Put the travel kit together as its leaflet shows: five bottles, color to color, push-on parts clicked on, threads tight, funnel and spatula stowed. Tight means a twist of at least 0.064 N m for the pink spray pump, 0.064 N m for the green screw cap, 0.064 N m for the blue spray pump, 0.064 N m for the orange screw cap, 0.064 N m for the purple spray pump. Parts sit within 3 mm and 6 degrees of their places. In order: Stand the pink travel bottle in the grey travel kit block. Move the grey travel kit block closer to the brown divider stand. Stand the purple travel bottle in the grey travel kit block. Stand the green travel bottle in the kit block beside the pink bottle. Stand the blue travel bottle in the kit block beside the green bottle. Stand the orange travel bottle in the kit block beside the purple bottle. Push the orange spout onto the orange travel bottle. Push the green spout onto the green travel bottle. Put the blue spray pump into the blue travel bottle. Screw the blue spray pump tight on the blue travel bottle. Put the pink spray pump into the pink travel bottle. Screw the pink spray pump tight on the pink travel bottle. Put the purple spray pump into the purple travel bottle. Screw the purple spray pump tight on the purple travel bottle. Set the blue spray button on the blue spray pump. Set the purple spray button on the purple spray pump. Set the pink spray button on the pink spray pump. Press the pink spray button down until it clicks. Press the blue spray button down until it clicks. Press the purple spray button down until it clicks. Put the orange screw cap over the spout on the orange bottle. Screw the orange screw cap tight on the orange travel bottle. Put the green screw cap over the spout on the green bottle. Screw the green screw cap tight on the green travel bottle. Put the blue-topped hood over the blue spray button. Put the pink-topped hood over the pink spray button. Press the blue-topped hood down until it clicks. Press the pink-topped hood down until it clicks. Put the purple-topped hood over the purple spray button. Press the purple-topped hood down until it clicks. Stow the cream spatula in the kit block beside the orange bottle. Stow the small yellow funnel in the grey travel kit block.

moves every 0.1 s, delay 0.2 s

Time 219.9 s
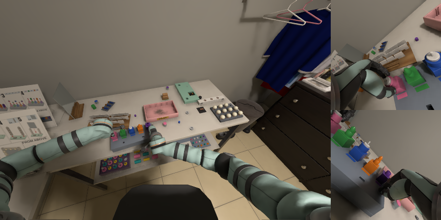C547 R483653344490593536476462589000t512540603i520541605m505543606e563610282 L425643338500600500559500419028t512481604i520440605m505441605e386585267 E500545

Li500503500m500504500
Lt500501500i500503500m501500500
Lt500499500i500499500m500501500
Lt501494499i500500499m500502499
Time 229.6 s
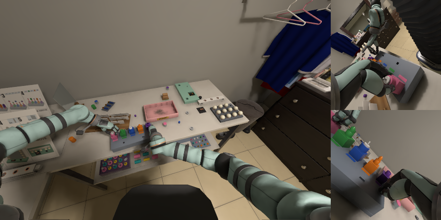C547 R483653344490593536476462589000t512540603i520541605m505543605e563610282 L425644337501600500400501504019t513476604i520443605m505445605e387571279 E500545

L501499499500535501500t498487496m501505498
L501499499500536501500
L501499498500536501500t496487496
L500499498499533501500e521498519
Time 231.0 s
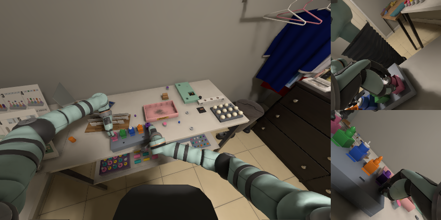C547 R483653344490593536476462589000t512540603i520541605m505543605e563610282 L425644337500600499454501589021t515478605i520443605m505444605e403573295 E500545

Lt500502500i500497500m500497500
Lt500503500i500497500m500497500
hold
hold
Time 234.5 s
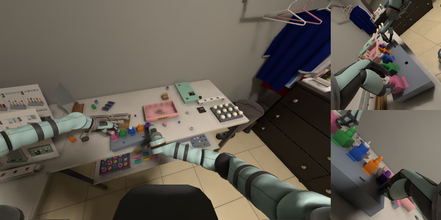C547 R483653344490593536476462589000t512540603i520541605m505543605e563610282 L425644337500600500413500451020t514477605i520444605m505444605e379565270 E500545

L501499500500532500500
L501499500500535500500t497489497
L501498500500536500500t496488497i499505499
L501498500500536501500t494487496i499505499m500506498
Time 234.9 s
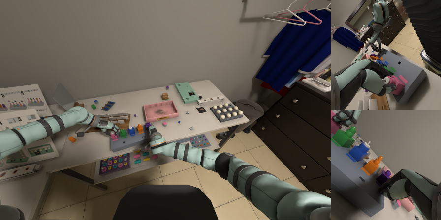C547 R483653344490593536476462589000t512540603i520541605m505543605e563610282 L425644337500600500401500487019t517476605i520445605m505444605e382569273 E500545

L501499500500536501500t493487496i499505499m500508497
L501499500500536501500i500503499e523501526
L501499501500536501500m500509497
L502499501500536501500t492491497i501500500
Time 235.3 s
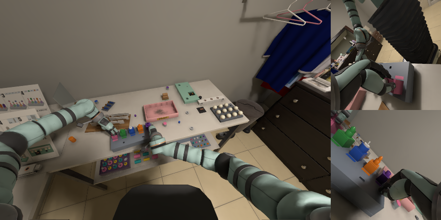C547 R483653344490593536476462589000t512540603i520541605m505543605e563610282 L425644337501600500409501541014t517473604i519449604m505444605e390573283 E500545

L503499501500535501500i500501500
L503499501500528501500
L503498501500520501500t491493498m500505498
L504498501500511501500t497491497i499502500m500505498
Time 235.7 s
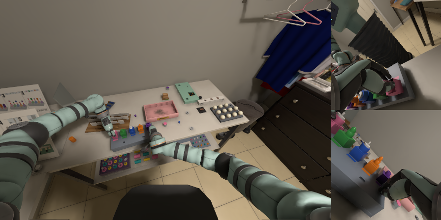C547 R484653344490593536476462589000t512540603i520541605m505543605e564610282 L425644337501600500442500581009t518471603i520450604m505447605e400573292 E500545

Lt497491497
Lt497491497m500505499
hold
hold
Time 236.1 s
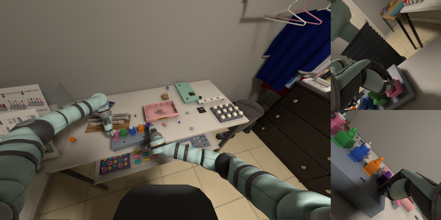C547 R484653344490593536476462589000t512540603i520541605m505543605e564610282 L425644337500600500454500589006t518468603i519452604m505448604e403573294 E500545

Lt495497499i501497500m500502499
Lt495507501i501491501m500496500
Lt494513501i501488501m500492500
Lt494513501i501490501m500491500
Lt493512501m500494501
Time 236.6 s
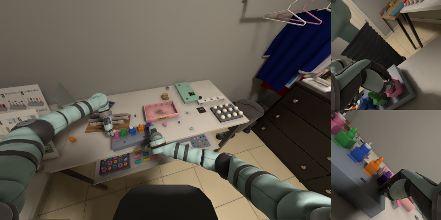C547 R484653344490593536476462589000t512540603i520541605m505543605e564610282 L425644337500600500454500589009t518470603i519450604m506447605e403573294 E500545

L501499500t493509500
Lt497504500
L500499499500499500500t500499500
L501499499500491500500t502497500
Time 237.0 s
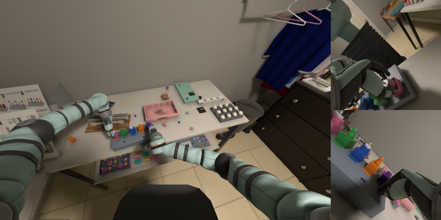C547 R483653344490593536476462589000t512540603i520541605m505543605e563610282 L425644337500600500454500589032t512484604i520440605m506439606e403573294 E500545

L501499499500481500500
L500498499500471500500
L501498499500463500500
L501499499500459500500e476496479
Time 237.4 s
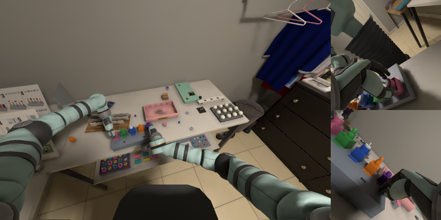C547 R483653344490593536476462589000t512540603i520541605m505543605e563610282 L425644337500600500441500581031t512483604i520440605m506439606e401574292 E500545

L500499499500460500500
L500498500500467500500
L501498500500477499500
L501498499501488499500
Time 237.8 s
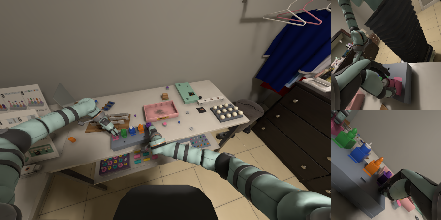C547 R483653344490593536476462589000t512540603i520541605m505543605e563610282 L425644337499600500404499529030t513482604i520440605m506439606e389572281 E500545

L501499499
L501499500500499500500
hold
hold
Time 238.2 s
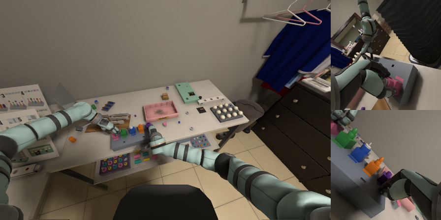C547 R483653344490593536476462589000t512540603i520541605m505543605e563610282 L426644337500600500401500513030t513482604i520440605m506439606e387572279 E500545

hold
Le501509497
Le503520493
L501499499e505525491
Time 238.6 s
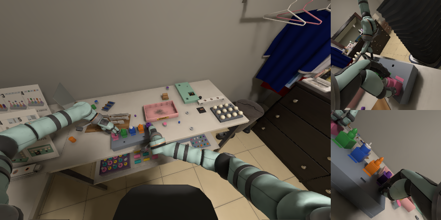C547 R483653344490593536476462589000t512540603i520541605m505543605e563610282 L425644337500600500401500513030t513482604i520440605m506439606e387573278 E500545

Le507526491
Le509526492
Le512526493
Le515526494
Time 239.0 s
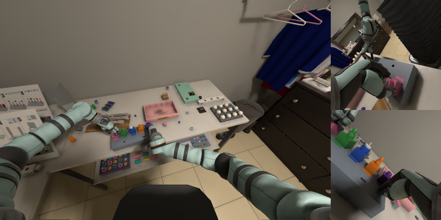C547 R483653344490593536476462589000t512540603i520541605m505543605e563610282 L426644337500600500401500513030t513482604i520440605m506439606e389581275 E500545

Le514523496
hold
hold
hold
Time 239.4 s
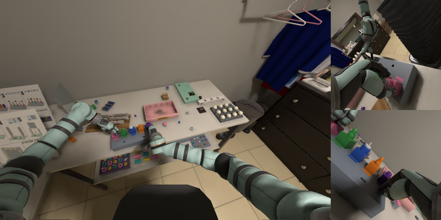C547 R483653344490593536476462589000t512540603i520541605m505543605e563610282 L426644337501600500401501513030t513482604i520440605m506439606e394592272 E500545

hold
L501488500
L502477500t500501500i500498500m500499499
L502469500500498500500
L501466500500495500500
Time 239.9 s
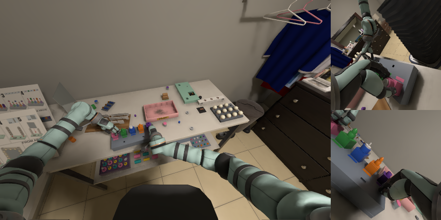C547 R483653344490593536476462589000t512540603i520541605m505543605e563610282 L425642337500600500401500513030t513482604i520440605m506439606e394592272 E500545

L501473499500489500500e491493493
L501483499500484500500
L501489500500482500500
L501491500500481500500
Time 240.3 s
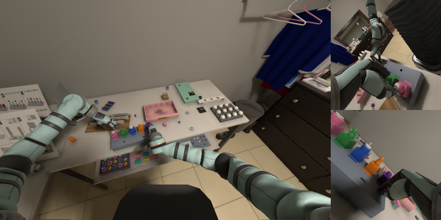C547 R483653344490593536476462589000t512540603i520541605m505543605e563610282 L426629338500600500400500500033t512483604i520438605m506438605e388587269 E500545

L501492500500481500500
L501492500500482500500
L501492500501482500500
L501493500501481499500
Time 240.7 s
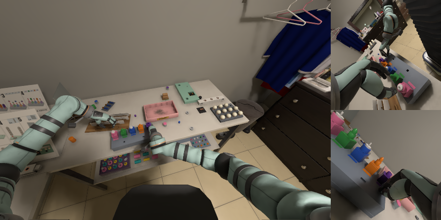C547 R483653344490593536476462589000t512540603i520541605m505543605e563610282 L426626338499600500404499471033t512483604i520438605m506438605e385586264 E500545

L501494499500482499500
L501495499500482500500
L501497500500481500500
L501498500500481500500e499504491
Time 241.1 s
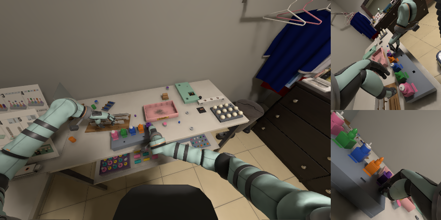C547 R483653344490593536476462589000t512540603i520541605m505543605e563610282 L426623338500600500414500448033t512483604i520438605m506438605e383586259 E500545

L501499500500482500500
L501498500501482500500
L501498500501481500500
L501499500500481500500
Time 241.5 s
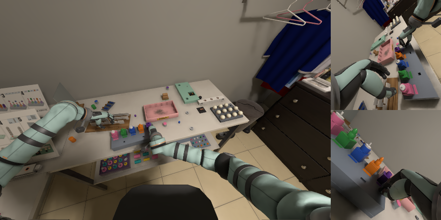C547 R483653344490593536476462589000t512540603i520541605m505543605e563610282 L426623338500600500433500426033t512483604i520438605m506438605e382587256 E500545

L501499500500482500500
L502499500500482500500
L502499499500481500500
L501499499500481500500
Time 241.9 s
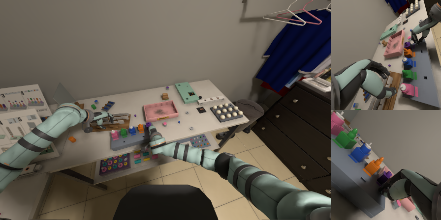C547 R483653344490593536476462589000t512540603i520541605m505543605e563610282 L426623339500600500457500410033t512483604i520438605m506438605e382587253 E500545

L501499500500481500500e507510502
L501498500500482500500
L501498500500482500500
L501499500500481500500
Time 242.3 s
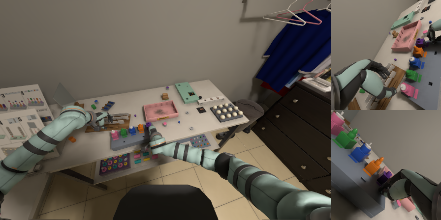C547 R483653344490593536476462589000t512540603i520541605m505543605e563610282 L426623339500600500485500401033t512483604i520438605m506438605e384590254 E500545

L501499500500481501500
L502499500500482501500
L502498500500482500500
L501498500500481500500
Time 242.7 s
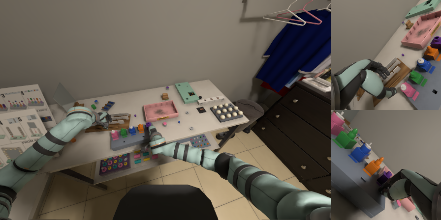C547 R483653344490593536476462589000t512540603i520541605m505543605e563610282 L426623339500600500514500401033t512483604i520438605m506438605e387594256 E500545

L501499500500481500500
L501500500500481500500
L502502500500481500500
L502504500500482501500
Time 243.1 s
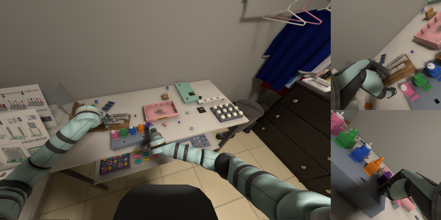C547 R483653344490593536476462589000t512540603i520541605m505543605e563610282 L426623339500600500542500409033t512483604i520438605m506438605e392598260 E500545

L501507500500482501500
L501509499500481500500
L501510499500481500500
L501511500500483501500
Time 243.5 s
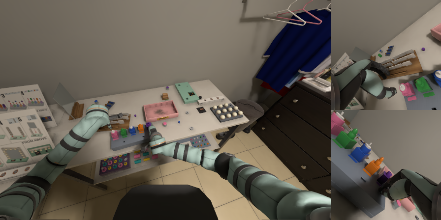C547 R483653344490593536476462589000t512540603i520541605m505543605e563610282 L426625339500600500566500425033t512483604i520438605m506438605e400604263 E500545

L501512500500487501500
L501512500500492500500
L501507499
L501501499
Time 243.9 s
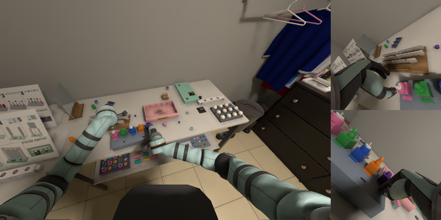C547 R483653344490593536476462589000t512540603i520541605m505543605e563610282 L426631339500600500583500444033t512483604i520438605m506438605e410611265 E500545

hold
hold
hold
L500506500
L499513500
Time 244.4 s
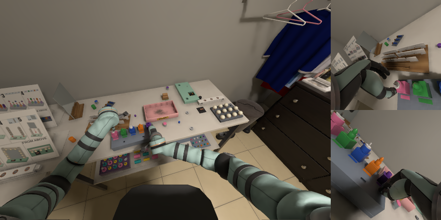C547 R483653344490593536476462589000t512540603i520541605m505543605e563610282 L426633339500600500584500446033t512483604i520438605m506438605e411611264 E500545

L499516499
L500517499
L501515500501499500500e495497499
L501512500
